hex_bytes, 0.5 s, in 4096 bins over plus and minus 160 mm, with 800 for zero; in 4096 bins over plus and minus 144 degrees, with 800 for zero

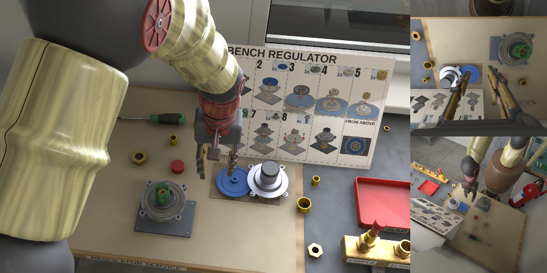R 31 795 531, 1 100 1, -100 1 8, 46. Camera 950, 0 79 61, 100 -1 0

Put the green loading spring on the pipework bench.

A04C5F73D8027FD81CA65
